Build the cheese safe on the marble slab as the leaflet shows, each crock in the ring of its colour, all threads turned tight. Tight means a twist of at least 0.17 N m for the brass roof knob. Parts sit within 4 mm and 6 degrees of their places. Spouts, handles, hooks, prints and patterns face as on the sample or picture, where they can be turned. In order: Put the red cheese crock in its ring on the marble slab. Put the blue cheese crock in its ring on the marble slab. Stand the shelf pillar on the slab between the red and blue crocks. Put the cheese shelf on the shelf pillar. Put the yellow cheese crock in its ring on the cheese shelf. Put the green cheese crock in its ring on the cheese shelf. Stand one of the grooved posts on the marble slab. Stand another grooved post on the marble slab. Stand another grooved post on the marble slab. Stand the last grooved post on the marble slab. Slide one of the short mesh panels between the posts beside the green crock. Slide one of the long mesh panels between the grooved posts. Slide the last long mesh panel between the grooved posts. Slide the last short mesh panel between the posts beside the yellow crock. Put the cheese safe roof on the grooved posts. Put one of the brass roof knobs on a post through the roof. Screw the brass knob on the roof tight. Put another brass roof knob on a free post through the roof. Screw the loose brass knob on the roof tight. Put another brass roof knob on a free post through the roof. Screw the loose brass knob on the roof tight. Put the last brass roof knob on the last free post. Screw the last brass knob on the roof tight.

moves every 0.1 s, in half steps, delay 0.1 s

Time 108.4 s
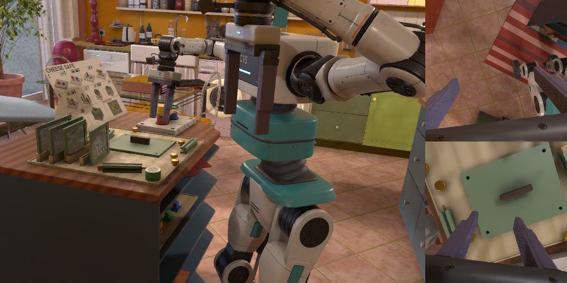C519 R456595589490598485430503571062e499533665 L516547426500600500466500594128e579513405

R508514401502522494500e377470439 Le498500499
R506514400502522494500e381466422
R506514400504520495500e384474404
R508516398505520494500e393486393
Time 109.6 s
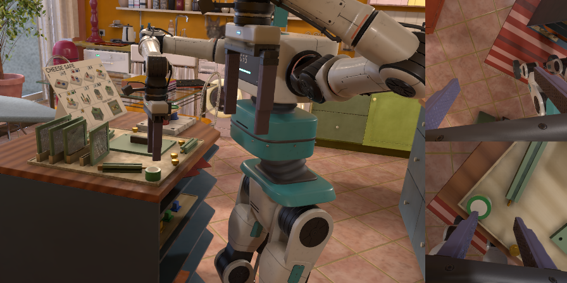C519 R461605524500600500470500595062e448527598 L516547426500600500466500594128e579514404

R502504463500508500500
R501502483
hold
hold
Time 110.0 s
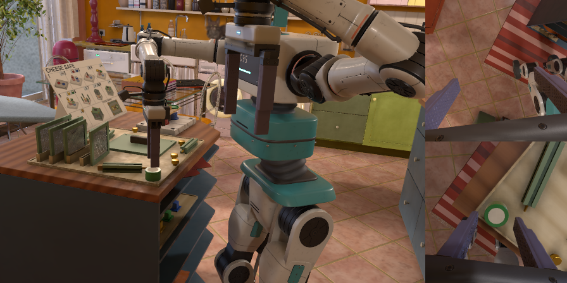C519 R461606519500600500473500596062e448528592 L516547427500600500466500594128e579514404

R500500500
hold
R500504500
R499510502
R499522502501500498500
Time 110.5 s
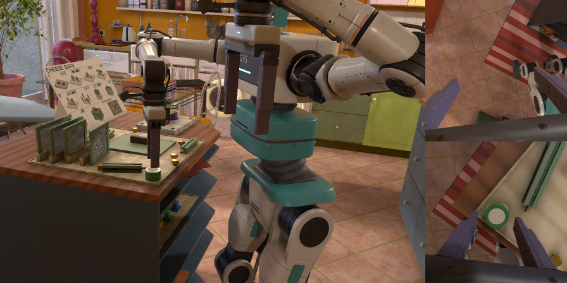C519 R461607519500600500473500596062e448528592 L516547426500600500466500594128e579514404

R500532500
R500538500e499514494
R500536500e500512497
R500526500
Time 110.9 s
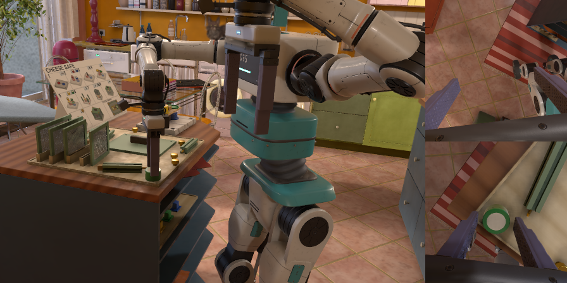C519 R461614519500600500473500596062e448531592 L516546426500600500466500594128e579513404

R500516500
hold
hold
R500500500500500500476
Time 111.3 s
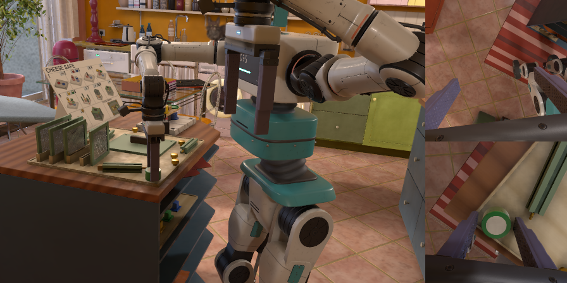C519 R461617519500600500473500596062e448533591 L516547426500600500466500594128e579514404

hold
hold
hold
hold
hold
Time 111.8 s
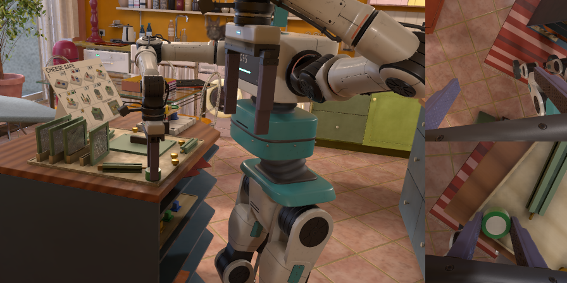C519 R461617519500600500473500596046e448533591 L516547426500600500466500594128e579514404

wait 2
R500488500
R500474503
R500460510500496500500
R500450523500492500500
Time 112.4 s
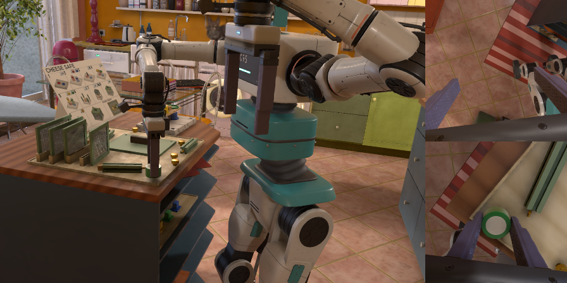C519 R461612520500600500472500596046e448530593 L516547426500600500466500594128e579514404

R500454548500488500500
R498462573500482500500
R500472592500474500500
R500482602501472498500
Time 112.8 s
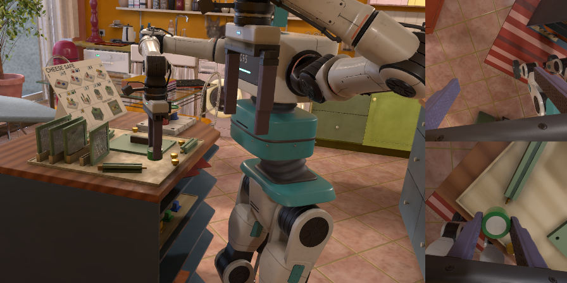C519 R461603535500600499458501591046e450526609 L516547426500600500466500594128e579514404

R500486608503472500500e536488609
R500484608503470500500
R500484608501470498500
R499484610501472498500
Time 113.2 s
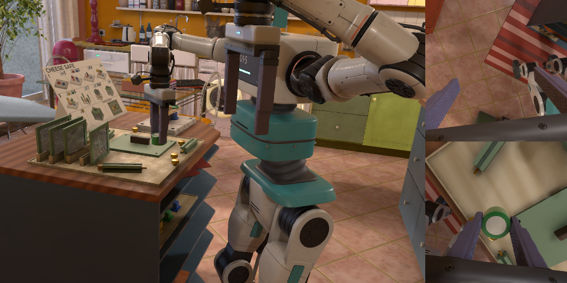C519 R461600556500600499441500581046e457524628 L516547426500600500466500594128e579514404

R499484610502472501500
R500484608502470501500
R500486608503470500500
R497486608503472500500
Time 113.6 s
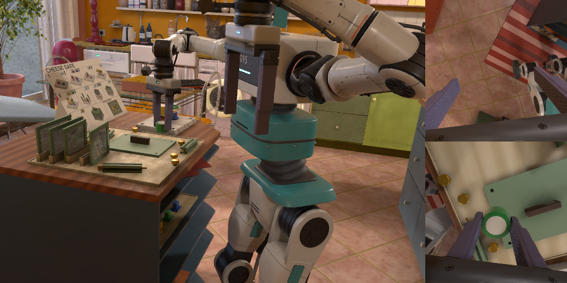C519 R461596583500600499423500564046e482529656 L516547427500600500466500594128e579514404

R497484608503472500500
R499484610503470500500
R499484610503470500500
R497484608503470500500
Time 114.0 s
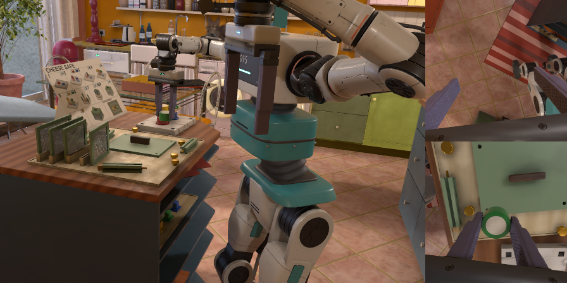C519 R461593607500600499410500545046e506534667 L516547427500600500466500594128e579514404

R497484608501472498500e587526516
R499484610500472500500e579528507
R499484610502470501500e567512503
R499486610503470500500e557488502
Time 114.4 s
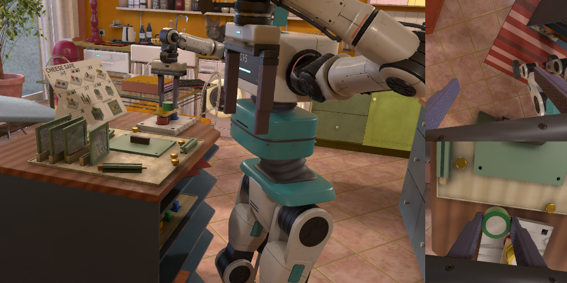C519 R461589631500600499403500523046e524539669 L516547427500600500466500594128e579513404

R496484610503472500500e547468502
R496482610503472500500e543466501
R497482608503470500500e531468499
R497486606502470501500e521476499
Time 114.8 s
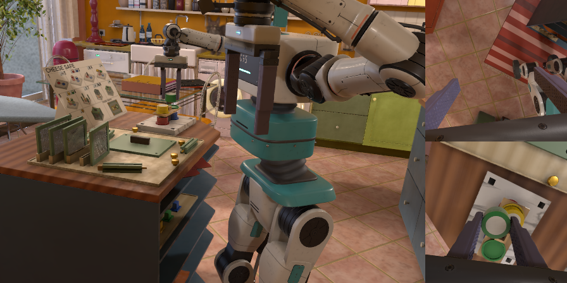C519 R461586655500600499400500501046e534533669 L516546427500600500466500594128e579513404

R497500596502474501500
R498514578503478500500
R499530553503486500500
R497544529502492501500
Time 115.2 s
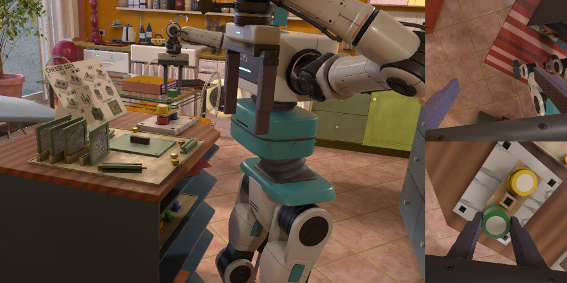C519 R461589672500600499401500485046e536531669 L516547427500600500466500594128e579513404

R498540512
R499528504
R500514500
hold
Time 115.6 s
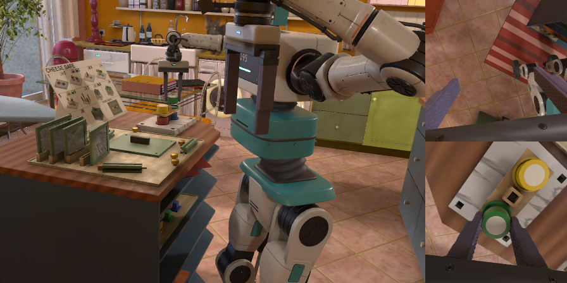C519 R461595674500600500401500483046e536531669 L516547427500600500466500594128e579513404

hold
hold
R500504500
R500510500
R500514500e497508500
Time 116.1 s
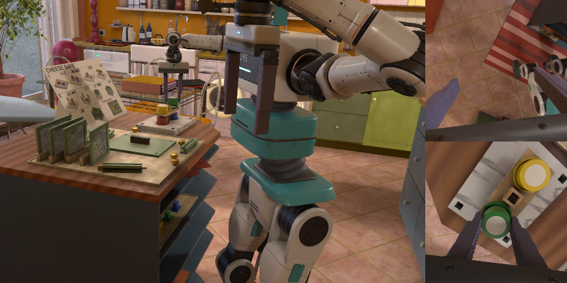C519 R461596674500600500401500484046e536531669 L516547427500600500466500594128e579513404

R500516500
R500514500
R500510500
hold
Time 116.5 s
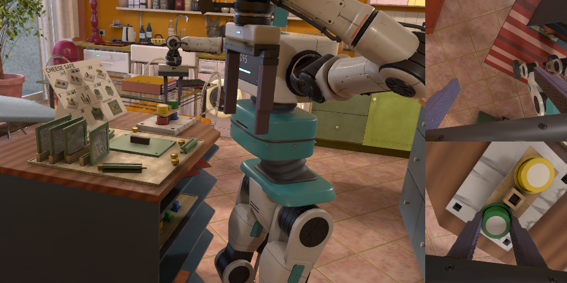C519 R461599674500600500401500484046e536532669 L516546427500600500466500594128e579514404

hold
hold
R500500500501500498515
hold
hold
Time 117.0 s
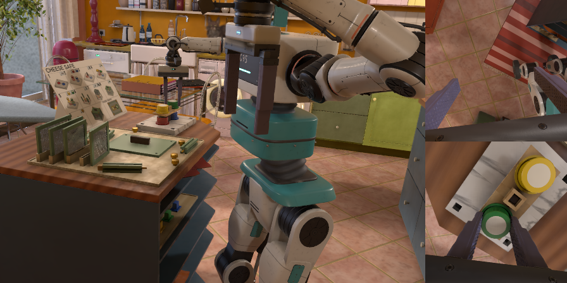C519 R461600674500600501401500484046e536532669 L516547426500600500466500594128e579514404

hold
hold
hold
R500496500
R500486500
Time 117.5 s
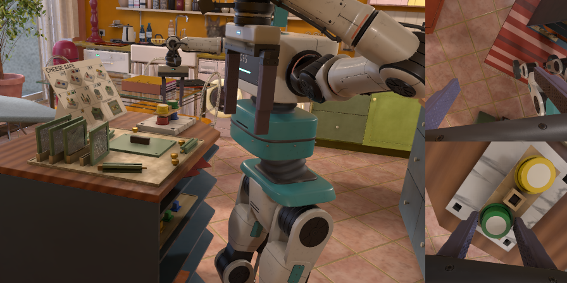C519 R461599674500600501401500484061e536532669 L516547426500600500466500594128e579514404

R500468500
R500448500
R495440493497500500500
R486446486496500499500e478500502
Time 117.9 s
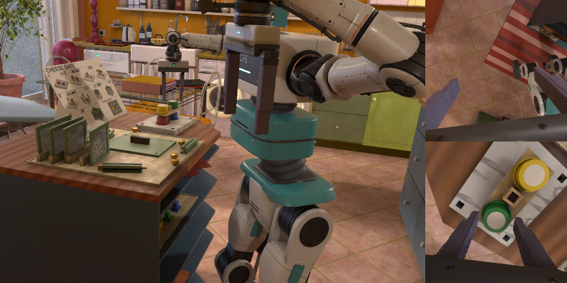C519 R461593674500600501401500484061e536531669 L516547427500600500466500594128e579514404

R471462472494502498500e461506504
R454484455491502498500
R441504442488502498480
R433516433486502499500
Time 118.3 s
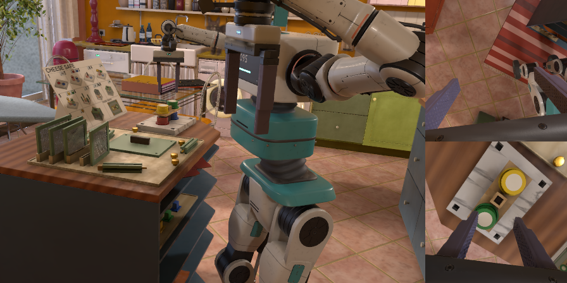C519 R453584666501600494401500485061e524531670 L516546427500600500466500594128e579513404

R428520429484502497500
R427520431483502499500
R428520429484504500500
R428520429484504500500
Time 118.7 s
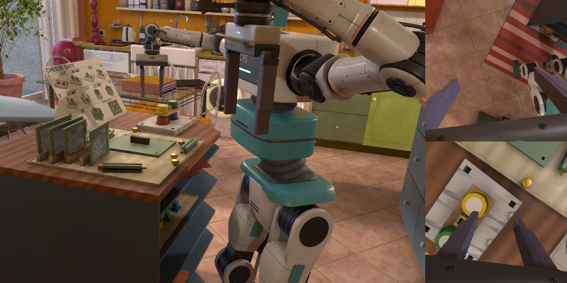C519 R437588651503598482401500486061e508531668 L516547427500600500466500594128e579513404

R428520429484502500500
R428520429484502500500
R428520429486502499500
R427520431484504500500
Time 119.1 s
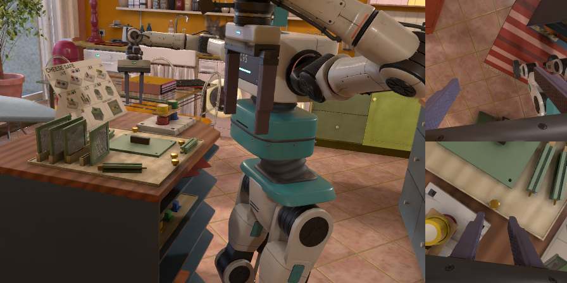C519 R421593635504596471401500488041e491532662 L516547427500600500466500594128e579513404

R427520431484504500500
R430518431484502500500e431506455 Le500500500
R430520431484502500500e431506449
R429520432487504500500
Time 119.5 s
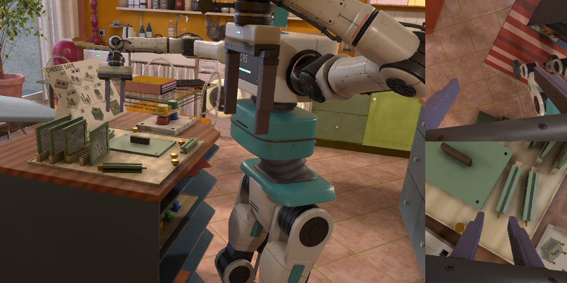C519 R405597619504591459400500490041e475534652 L516547427500600500466500594128e579513404

R438524440487504500500
R451528453490502500500
R467528471494502501500
R484524485496500502500
